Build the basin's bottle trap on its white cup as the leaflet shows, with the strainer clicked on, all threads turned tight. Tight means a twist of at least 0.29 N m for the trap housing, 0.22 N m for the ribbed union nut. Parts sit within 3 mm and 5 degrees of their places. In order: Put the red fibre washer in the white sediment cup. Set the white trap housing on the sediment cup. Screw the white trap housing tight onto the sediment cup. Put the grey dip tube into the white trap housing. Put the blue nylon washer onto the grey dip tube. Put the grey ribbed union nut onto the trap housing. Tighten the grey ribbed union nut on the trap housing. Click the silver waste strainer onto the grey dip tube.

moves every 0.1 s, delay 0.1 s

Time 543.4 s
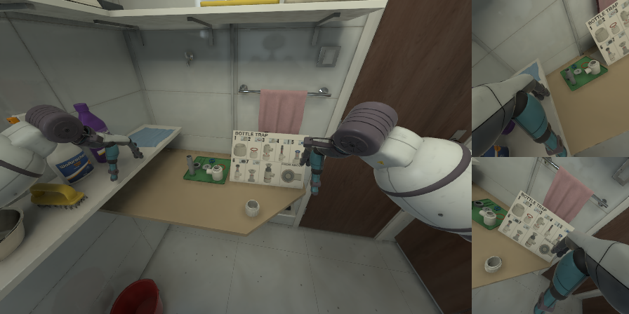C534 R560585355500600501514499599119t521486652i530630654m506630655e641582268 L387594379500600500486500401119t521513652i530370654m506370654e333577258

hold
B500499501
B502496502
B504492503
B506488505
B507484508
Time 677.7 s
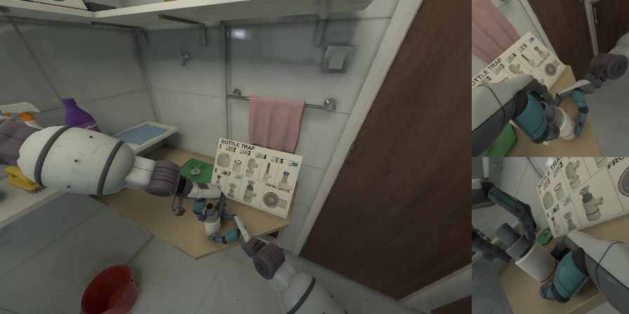C534 R474654347405530512512499599058t522518653i531596655m507598654e592650224 L474627348500600501414500450045t520477653i534412655m509411654e360509306

L500500502499514500500
L500500502500515500500e503499503
L500500502500515500500e494514500
L500500500499517500500e486529497
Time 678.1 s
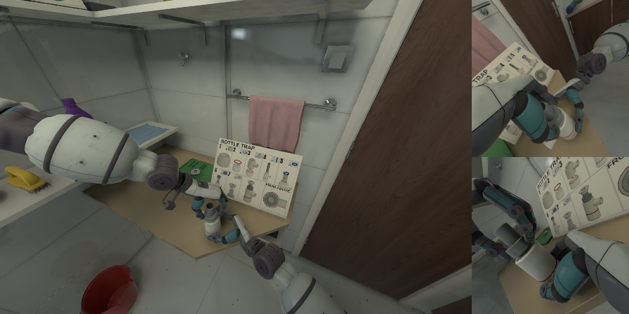C534 R474654347405530512512499599058t522519653i531596655m507598654e592650224 L474627348499600501406500467045t521477653i534412655m509411654e362506307

L500500500499521499500e482545496
L500499500500525499500
L499500501500526499500
L500500501500529500500
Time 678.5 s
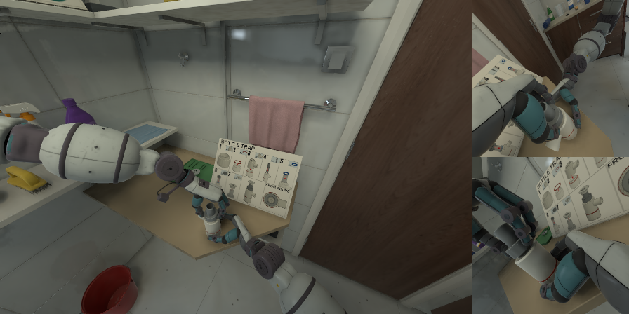C534 R475654347405530512512499599058t522519653i531596655m507598654e592650224 L474627348500600500400500502045t521477653i534412655m509412654e357525307

L500499501500537500500e514520517
L500500501499544500500e526514526
L500500501499549500500
L500500502500551500500e540506533
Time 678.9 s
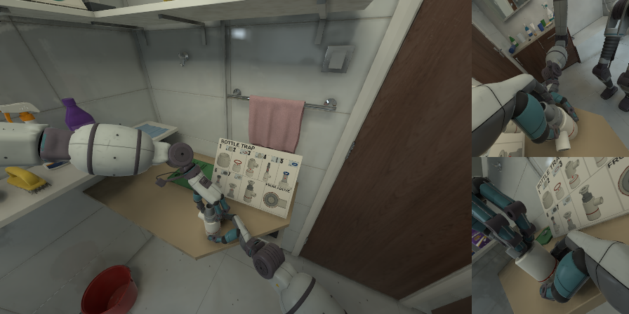C534 R474654347405530512512499599058t522519653i531596655m507598654e592650224 L474627348500600500412500548045t521477653i534412655m509412654e362530313

L500500501500552501500e544501533
L500500501500552501500e546497531
L499500502500552502500
L499500502500553502500e544493524
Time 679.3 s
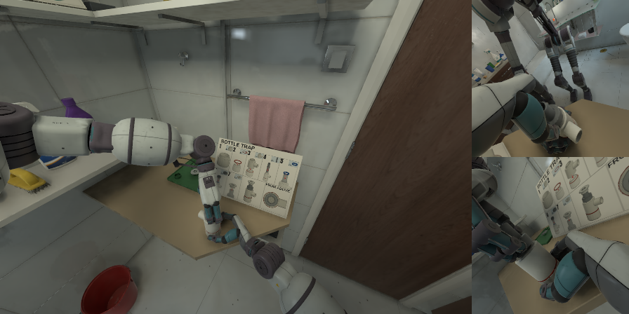C534 R474654347405530512512499599058t522519653i531596655m507598654e592650224 L474627348502600500470500595045t521477653i534411655m509411654e379532325

Rt498536491 L499499502500553502500e543491521
L499499502501552502500e539489517
L499500502501552502500e533488513
L499500502501551501500e527485509
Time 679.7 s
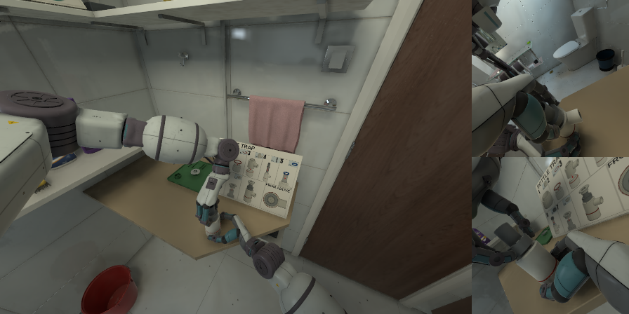C534 R474654347405530512512499599058t522519653i531596655m507598654e592650224 L474627348502600499545500589045t521477653i534411655m509411654e395530334

L499499502501542501500e523481506
L499499502502530501500
L499499501502516501500t503484497
L499499502501506501500
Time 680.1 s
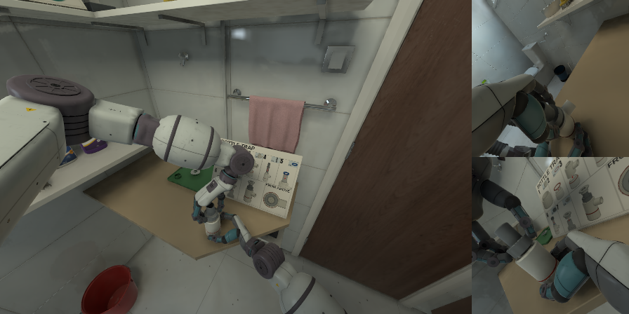C534 R474654347405530512512499599058t523519653i531596655m507598654e592650224 L474627348501600499588500547045t521477653i534412655m509411654e403524336

hold
hold
Lt502487498i498508498m500506498
L500499501501497500500t501496500i499503500m500502500
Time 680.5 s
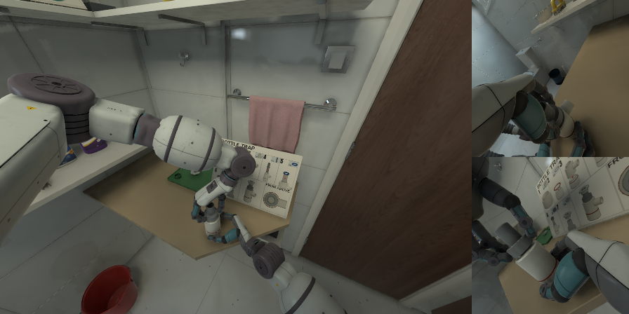C534 R474654347405530512512499599058t523519653i531596655m507598654e592650224 L474627348500600499591500542045t521477653i534412655m509411654e404524336

L500499501501488500500t500501500i501500500m500499500e498499499
L499499502500478501500i501499500
L500500501500467501500t501501500i500499500e492505498
L500501501500459500500i500499500m500500499
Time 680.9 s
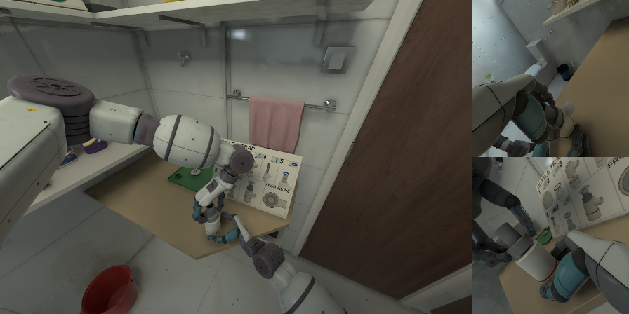C534 R474655348405530512512499599058t523519653i531596655m507598654e592649224 L474627348500600500579500561048t521479653i535411655m509410654e403525336

L500500501500453500500t501503500i500497500m500497500e476510492
L499500501500449499500t500506500i499492500m500493500e469510488
L500501501500447499500t500505500i499492499m500492500e463509484
L500501500499446499500t500502500m500495500e459507480
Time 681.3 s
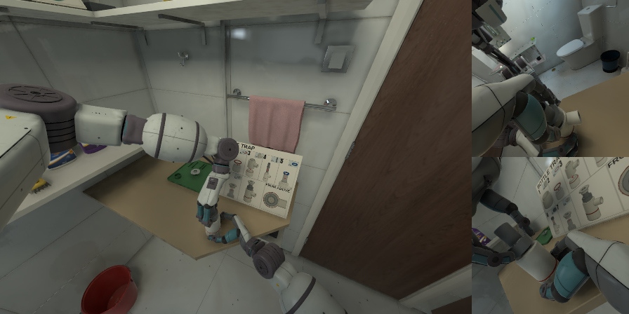C534 R474654347405530512512499599058t523519653i531596655m507598654e592649224 L474627348499600501521500598058t522483653i534404655m509404654e394527333

L500500500499446499500t500499500
L499500500500447499500e454503472
L499501500500447499500e454499469
L500500501500447498500e456496467
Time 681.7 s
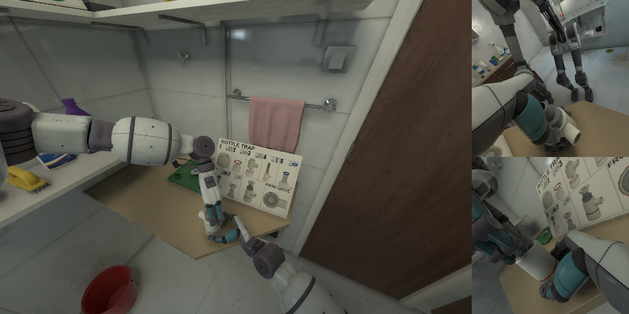C534 R474654347405530512512499599058t523519653i531596655m507598654e592650224 L474627348498600500445499584061t522483653i534401654m509401654e377530324

L500501500500448498500
L500499500501451499500e465488468
L500500499500459498500e477483476
L501499499501467498500
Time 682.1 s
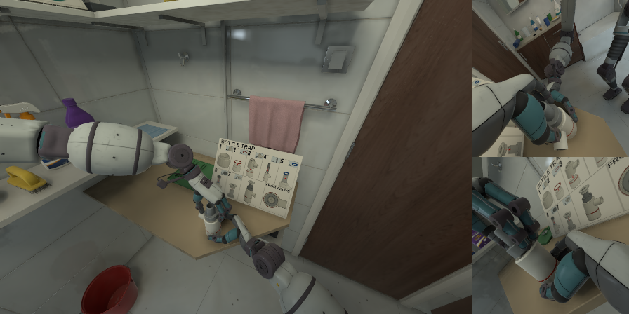C534 R474654348405530512512499599058t522519653i531596655m507598654e593650224 L474628348498600499403498525061t522483653i534401654m509401654e362527312

L500501500501471499500
L500500500501473499500
L500500500500478499500e510463499
L500499499500482500500e515465502
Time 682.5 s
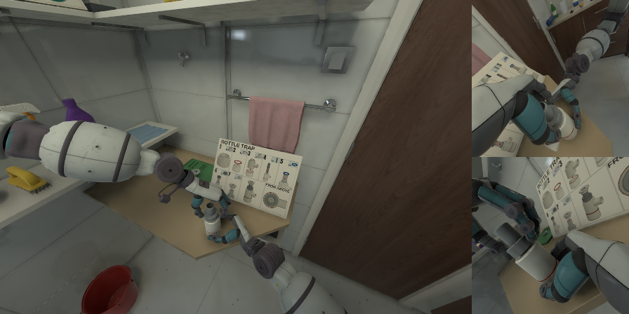C534 R474655348405530512512499599058t523519653i531596655m507598654e592649224 L474628348500600500401500483061t522483653i534401654m509401654e359516307

L500500499500484500500
L500500499500486500500e498498497
L500500499500486500500e484519492
L500501500500485500500
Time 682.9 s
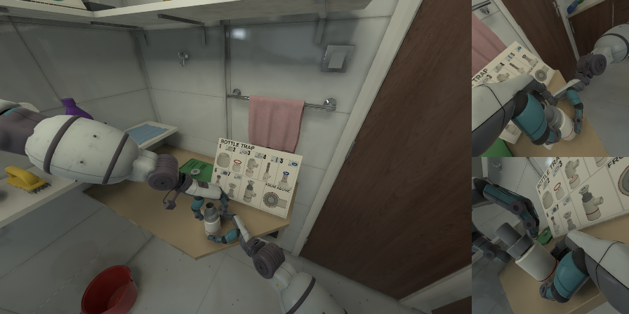C534 R474654347405530512512499599058t523519653i531596655m507598654e592650224 L474627348500600499408499461061t522483653i534401654m509401654e362506307

L499500501500483500500
L500500501500478501500
L500501501500472501500
L500501500501469500500
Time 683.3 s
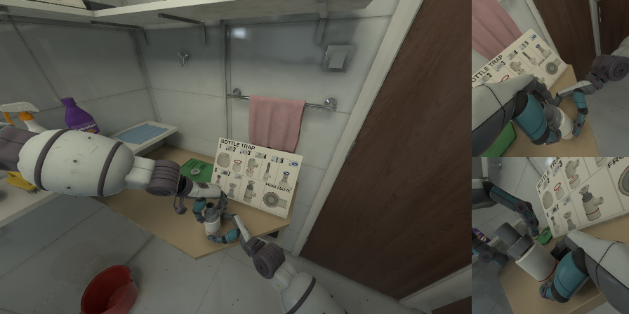C534 R474654347405530512512499599058t523519653i531596655m507598654e592650224 L474627348499600499423499436061t522483653i534401654m509401654e355519304

L500500500501464500500e504523508
L500501501501458501500
L501501501501454502500e529513531
L500502500500451502500e540509538
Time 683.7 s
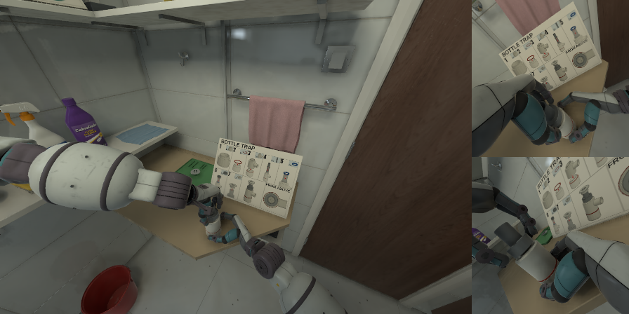C534 R474654347405530512512499599058t523519653i531596655m507598654e592650224 L474627348501600499479500402061t522483653i534401654m509401654e359531310

L500501501500448502500e549508542
L500502500500447503500
L500502500499449503500e555506538
L500502500499453503500
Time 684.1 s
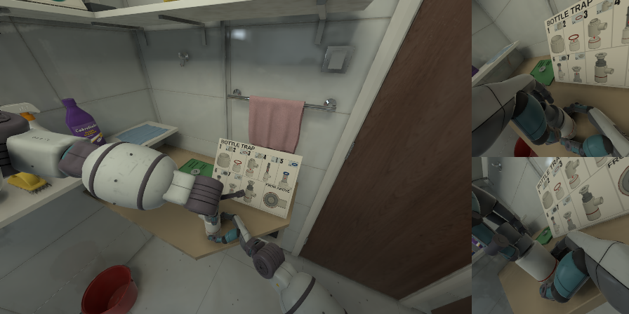C534 R474654347405530512512499599058t523519653i531596655m507598654e592649224 L474627348502600500545499411061t522483653i534401654m509401654e373535322

L500500501499458503500e538508522
L500501500499466503500e530508516
L501501499499477503500e523499512
L501502498498489502500
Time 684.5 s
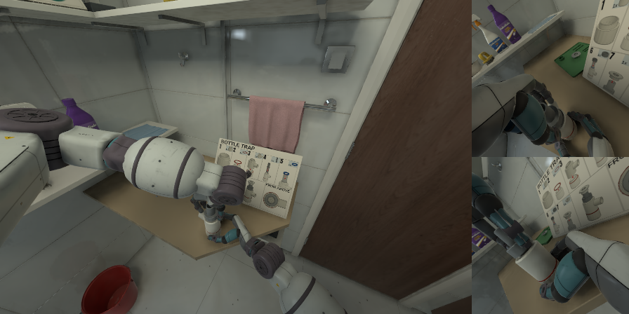C534 R474654347405530512512499599058t523519653i531596655m507598654e592649224 L474627348501600501586499449061t522483653i534401654m509401654e388538331

hold
Rt499536491
hold
Lt500496500i500503500m500503500
L500500501t500495500i500505500m500505500
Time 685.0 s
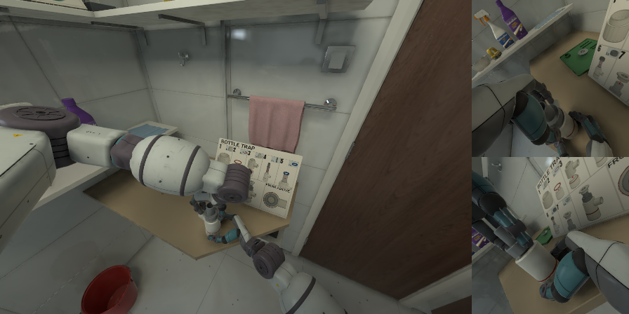C534 R474654347405530512512499599058t523519653i531596655m507598654e592650224 L474627348500600500589500454061t522483653i534401654m509401654e391538332

L499500501500501500500t500495500m500505500
Lt500496500i500505500m500505500
L500501500500502500500t500501500i500504500m500505500
L500501500500502500500i500504500m500505500
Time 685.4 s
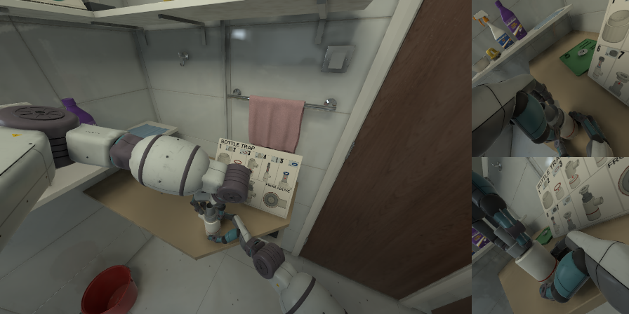C534 R474654347405530512512499599058t523519653i531596655m507598654e592650224 L474627348500600500589500453051t522479653i534406654m509407654e391537332

L500501500500506500500i500504500m500505500
L500500500500513500500i500504500m500499500e494492497
L500500500500523500500t500499500i500499500m500501500
L501500500500534499500t500487498i499504499m500505498e476487487
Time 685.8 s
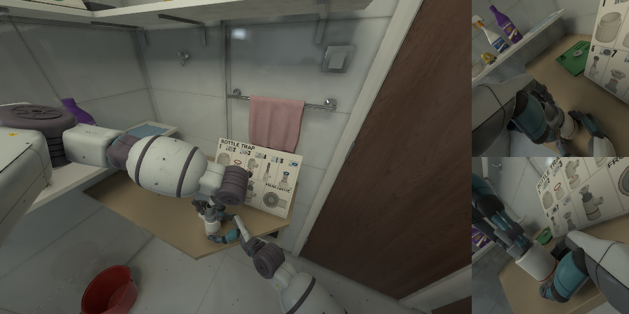C534 R474654347405530512512499599058t523519653i531596655m507598654e592649224 L474627348500600500583500444048t522480653i534411654m509411654e390536332

L500501500500542499500t501474495i499511498m499512496e468485481
L500501500500548498500t502465491i498517496m499517494
L500500499499551498500e452487466
L500500499500552498500t503466491i498518496m500518495
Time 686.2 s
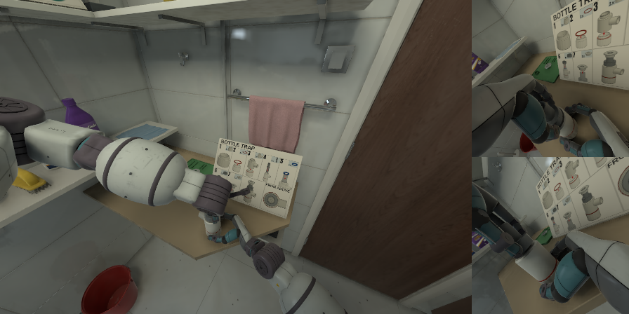C534 R474654347405530512512499599058t523519653i531596655m507598654e592649224 L474627348499600500538500408044t521476653i534411654m508411654e377531325

L501500499500552498500e451493459
L500500498499551497500e460490461
L500500499499548497500
L500500499499543497500e482483479
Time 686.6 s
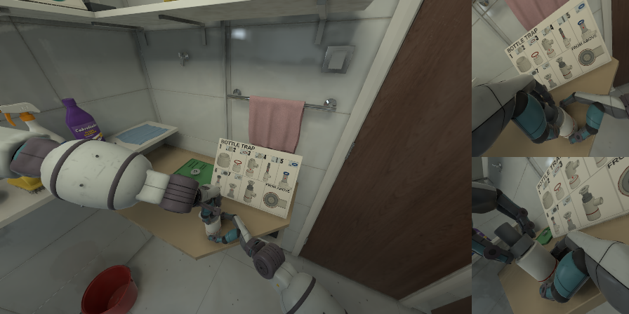C534 R474654347405530512512499599058t523519653i531596655m507598654e592649224 L474627348498600500455499411044t521476653i534412654m509412654e357524307

L500501499498539497500
L501500500498532498500e510464501
L501500500499523498500
L500500501499517499500
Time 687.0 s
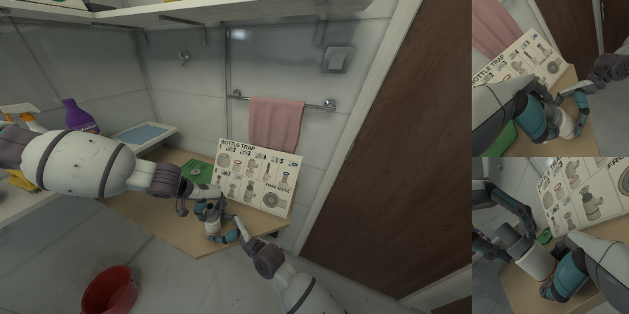C534 R474654347405530512512499599058t523519653i531596655m507598654e592649224 L474628348499600501416500446044t520476653i534412654m509412654e359512306

L499500501499514500500e514477506
L500500501499514500500t505465491i498517496e508491504
L500499501499515500500e502500502
L500500501499516500500e494515500
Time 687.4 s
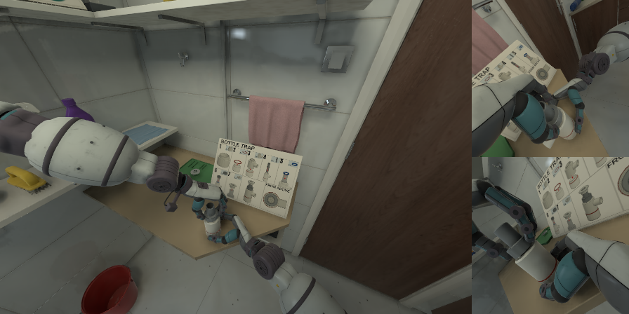C534 R474654347405530512512499599058t523519653i531596655m507598654e592650224 L474627348500600500407500463044t520476653i534412654m509412654e362507307

L501500500499518500500e484538497
L500500500500522499500
L499500501500523499500
L500500500499522499500e494532501
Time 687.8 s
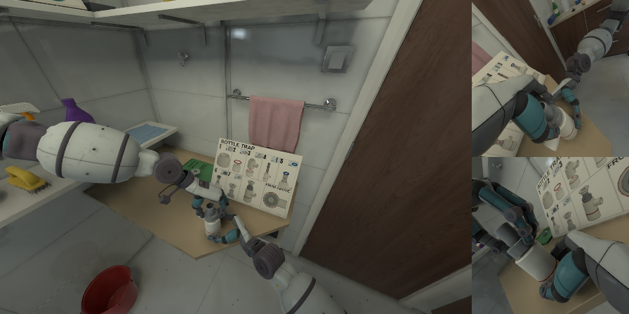C534 R474654347405530512512499599058t523519653i531596655m507598654e592650224 L474628348500600500400500494044t521476653i534412655m509412654e357522307

L501500500499520500500e499529504
L500500500500519500500
L500499500500518499500
L500499501499518500500t504467491
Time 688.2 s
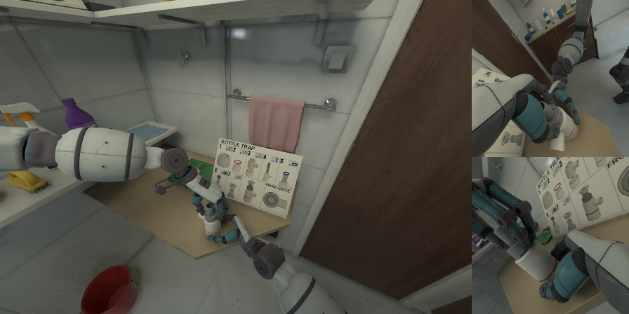C534 R474654347405530512512499599058t523519653i531596655m507598654e592650224 L474628348500600500402500521044t521476653i534412655m509412655e357530308

L500500501499519500500t503474494i498513497m500514495e512503512
L501500500500519500500t503476495i498512497m500513496
L500499500500518500500t503474494i498513497
R500504500 L500499500499518500500t503470493i498515496m500515495
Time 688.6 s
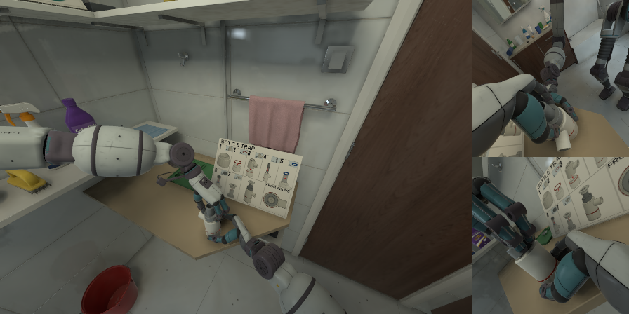C534 R474654347405530512512499599058t523519653i531596655m507598654e592650224 L474628348500600500412500547044t522476653i534412655m509412655e361533313

L500500501499519500500t503467491i498517496m499517494e516501514
L500500501500519501500t503465490
L500499501500518501500
L500499501500518500500
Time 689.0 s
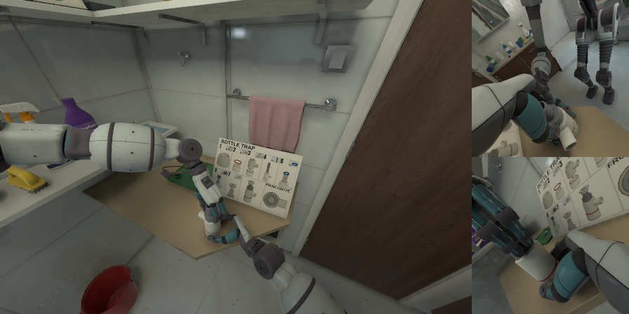C534 R474654347405530512512499599058t523519653i531596655m507598654e592650223 L474627348500600500428500569044t523476653i534411655m508412655e367533318

L499500501499519500500e516500512
L499500501499519501500
L500499501500519501500
L500500501500518501500t502468491i498518495
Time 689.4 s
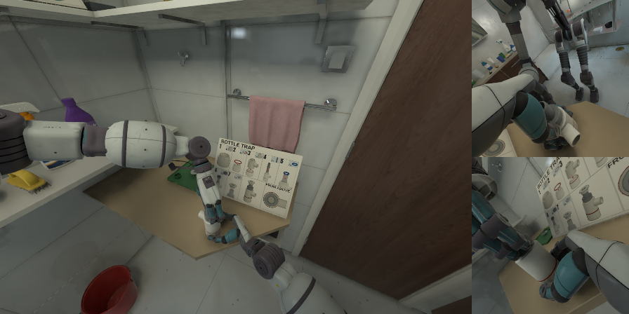C534 R474654347405530512512499599058t523519653i531596655m507598654e592650224 L474627348500600500453501588043t523475653i533411655m508412655e375534323

L499500501500518501500t501475494i499514496m501514495e517498511
L500499501500519500500
L500499501500519500500t501471493i498516496m500515495e517497510
L500500501500518501500t501467492i498517496m499517494
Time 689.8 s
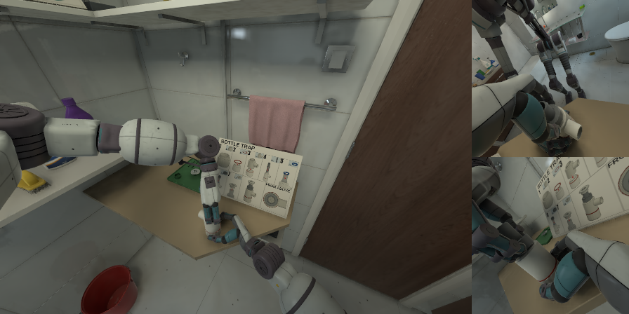C534 R474654347405530512512499599058t523519653i531596655m507598654e592650224 L474627348501600500476500597044t523476653i534411654m509412655e380534326

L499500501500519501500t499466491i498519496m500517494
L499500500500519501500i498519495e515497508
L499500500500517501500t495466490
L499500501500513501500
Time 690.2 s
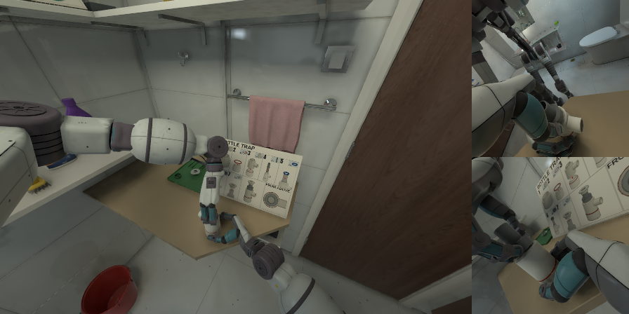C534 R474654347405530513513499599058t524519653i531596655m507597654e591650223 L474627348501600500502500600043t528475653i534410655m508414654e386534330

L499500501500510500500t491466490
R500500501500500500500 L500500501500497500500
Lt489466490m501513495
hold
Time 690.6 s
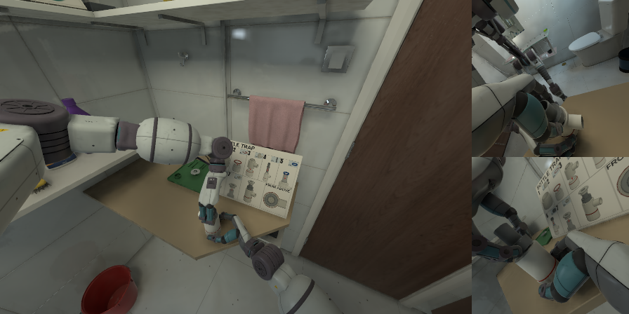C534 R474654347406530514515499599058t524518653i531596655m507597654e588651221 L474627348500600500510500600042t529476653i533410655m508415654e388534331

R500501500
L500500500t490466490
Lt494481496i499511498m500508498
L499500500500501500500t500498500i500501500m500501500
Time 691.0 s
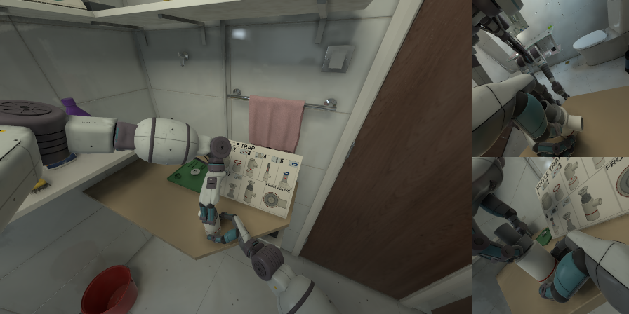C534 R474654347406530515515499599058t524518653i531596655m507597654e588651221 L474627348500600500507500600043t527475653i533410655m508414654e387534330

Rt497537491m500488498 L499500500500500500500t500501500i500499500m500499500
hold
L500501500500500500500t499500500i500499500
Lt500501500m500500499
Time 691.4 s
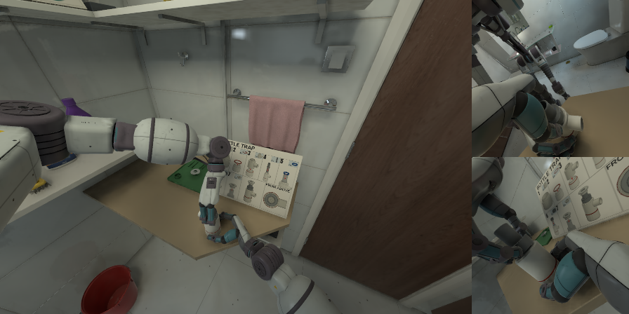C534 R474654347406530514514499599058t522519653i531596655m506598654e589651222 L474627348500600500506500600047t528477653i533408655m508412654e387534330

L500495500t500504500i500496500m500497500e501494500
L500482500500500500500t497507500i500493500m501490500e498488498
L500470500t495508500i500490500m501485500e497484497
L500465500e495484496
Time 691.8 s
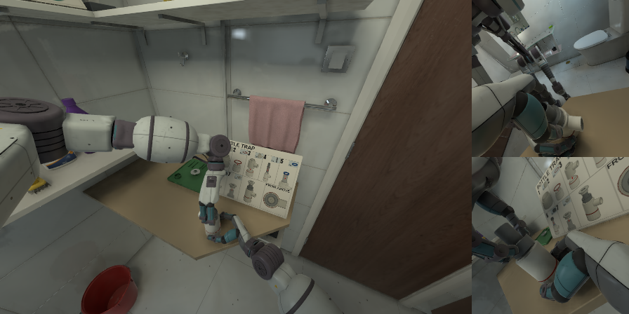C534 R474654347406530513514499599058t522519653i531596655m506598655e590651222 L474624348500600500506500600055t527481654i533404655m508407654e387532330

L498465506500494500500t497503500i500497500m500495500e492485494
L493470517499483500500t498501500m500501500e485489490
L488480530499473500500t499500500e481495488
L483494540499468500500m500501500e483502490
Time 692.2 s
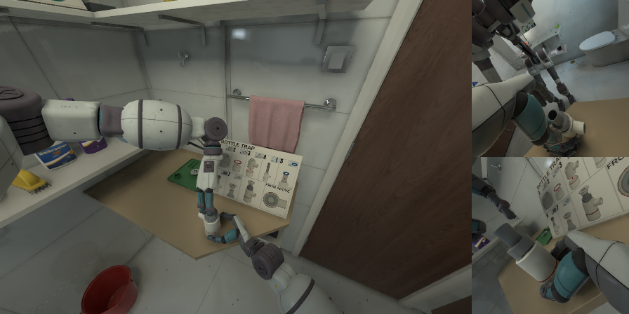C534 R474654348405530513514499599058t521519653i531596655m506598655e590651223 L473610351500600500494500600069t522487654i534398655m509397654e382526327

L480504546500467500500e484507491
L480511547501466500500e484510491
L480515546501466499500e485510491
L480517545501466499500e487510492
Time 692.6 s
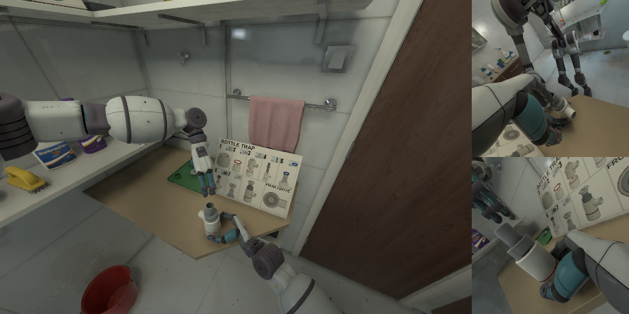C534 R474654347405530513514499599058t522519653i531596655m506598655e590651222 L465610372500600499443501582068t522487654i534398655m509398654e375528322

L481518545501465500500e488509492
L481521545501465500500e490511494
L481520545501466500500e491510494
L481520544501466500500e492509494
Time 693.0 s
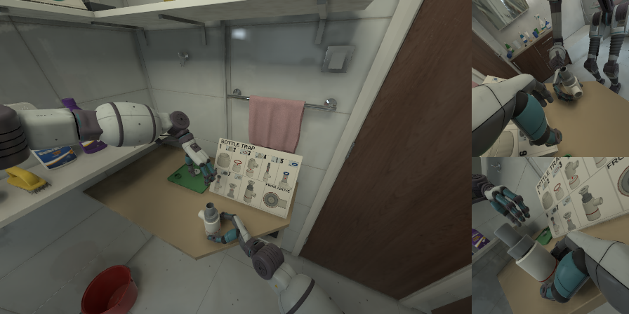C534 R474654347406530513514499599058t522519653i531596655m506598655e590651222 L458617389500600499413501549068t522487654i534398655m509398654e372532321

L481520544502466500500e494508496
L480521544502466500500e495506496
L481522544502466500500e498504498
L481521545502466500500
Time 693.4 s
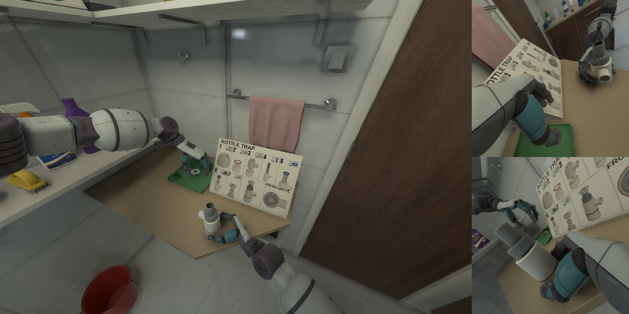C534 R474654347406530513514499599058t522519653i531596655m506598655e590651222 L450625407500600499400500501068t522487654i534398655m509398654e371535320

L482520545502466500500e502511502
L481521544502465500500
L481522543502465500500
L482523542502466501500
